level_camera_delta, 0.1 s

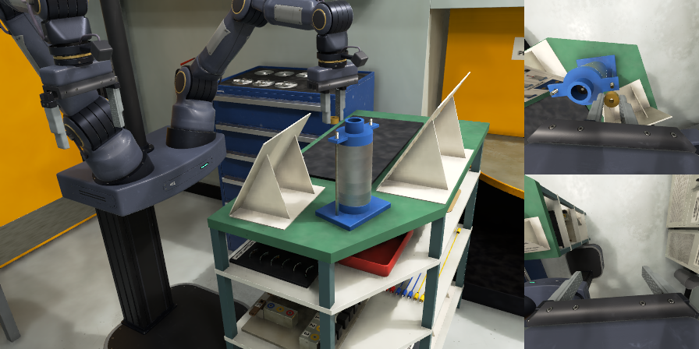R -323 236 756, 0 100 0, -54 0 -84, 110. L 145 325 1015, 0 100 -1, -88 0 -47, 27. Base. Camera 1453, -3 42 91, 100 7 0

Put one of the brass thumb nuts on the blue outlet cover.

R500500500500500500500 L506511490501500500473 B500500500
